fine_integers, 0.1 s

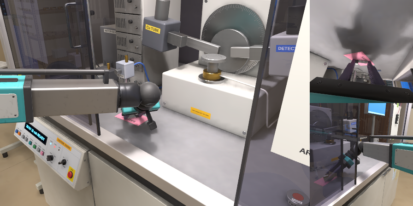R 774 -155 20, 38 67 -64, -86 50 1, 47. Camera 158 -796 486, 69 59 -42, 65 -76 0
77427,-15480,1985,-11584,20185,5506,4734

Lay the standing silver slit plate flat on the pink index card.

77422,-15466,1909,-11627,20169,5404,6234
